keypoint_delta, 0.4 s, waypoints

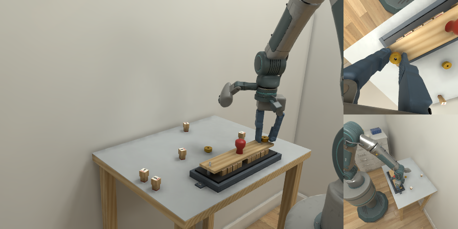R 304 431 990, 0 100 -1, -99 0 10, 25. Camera 494, 1 34 94, 100 -2 0

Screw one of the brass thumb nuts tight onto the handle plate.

R507500509465501490533501515
